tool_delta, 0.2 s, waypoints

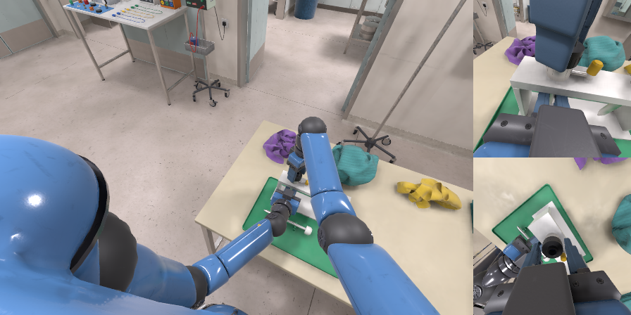R 220 685 489, 0 100 0, 79 0 61, 48. L 220 776 487, 44 34 83, 88 0 -47, 14. Base. Camera 867, 0 77 64, 100 0 0

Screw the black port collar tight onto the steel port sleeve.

R499500499500500448500 L500500500500500500486 B500500500
